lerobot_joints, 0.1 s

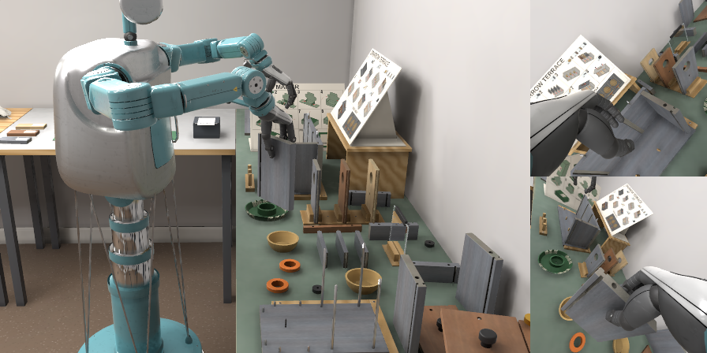R joints 105 62 -93 105 97 -57 -4, 500 -244 315, 2 -2 -100, 69 72 0, 13, tips 16 32 124, 21 60 125, 4 60 125. L joints 84 73 -69 124 64 -77 52, 460 310 303, 0 0 -100, -100 0 0, 35, tips 15 -22 125, 21 -72 125, 4 -72 125. Torso joints 377. Base. Camera 616 -1641 788, -10 93 -36, 99 11 2
{"right_j1.pos": 104.9, "right_j2.pos": 62.2, "right_j3.pos": -93.3, "right_j4.pos": 105.0, "right_j5.pos": 97.1, "right_j6.pos": -57.3, "right_j7.pos": -4.3, "right_grip.pos": 13, "right_thumb_x.pos": 15.6, "right_thumb_y.pos": 31.9, "right_thumb_z.pos": 124.0, "right_index_x.pos": 20.7, "right_index_y.pos": 59.7, "right_index_z.pos": 125.2, "right_middle_x.pos": 3.7, "right_middle_y.pos": 59.8, "right_middle_z.pos": 125.5, "left_j1.pos": 83.6, "left_j2.pos": 72.9, "left_j3.pos": -69.2, "left_j4.pos": 124.5, "left_j5.pos": 64.5, "left_j6.pos": -76.9, "left_j7.pos": 51.8, "left_grip.pos": 36, "left_thumb_x.pos": 15.4, "left_thumb_y.pos": -21.9, "left_thumb_z.pos": 124.6, "left_index_x.pos": 21.1, "left_index_y.pos": -71.7, "left_index_z.pos": 125.2, "left_middle_x.pos": 3.8, "left_middle_y.pos": -72.0, "left_middle_z.pos": 125.2, "t1.pos": 377.0, "forward.pos": 0.0, "left.pos": 0.0, "turn_left.pos": 0.0}

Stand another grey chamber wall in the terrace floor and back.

{"right_j1.pos": 106.2, "right_j2.pos": 55.0, "right_j3.pos": -92.8, "right_j4.pos": 104.4, "right_j5.pos": 98.2, "right_j6.pos": -57.4, "right_j7.pos": -3.0, "right_grip.pos": 0, "right_thumb_x.pos": 17.2, "right_thumb_y.pos": 48.1, "right_thumb_z.pos": 118.4, "right_index_x.pos": 20.2, "right_index_y.pos": 48.1, "right_index_z.pos": 121.1, "right_middle_x.pos": 4.1, "right_middle_y.pos": 53.7, "right_middle_z.pos": 123.0, "left_j1.pos": 83.8, "left_j2.pos": 73.0, "left_j3.pos": -69.0, "left_j4.pos": 124.6, "left_j5.pos": 64.7, "left_j6.pos": -77.0, "left_j7.pos": 51.7, "left_grip.pos": 36, "left_thumb_x.pos": 15.5, "left_thumb_y.pos": -22.0, "left_thumb_z.pos": 124.6, "left_index_x.pos": 21.0, "left_index_y.pos": -71.6, "left_index_z.pos": 125.0, "left_middle_x.pos": 3.8, "left_middle_y.pos": -72.0, "left_middle_z.pos": 125.1, "t1.pos": 375.7, "forward.pos": -0.2, "left.pos": 0.0, "turn_left.pos": 0.0}
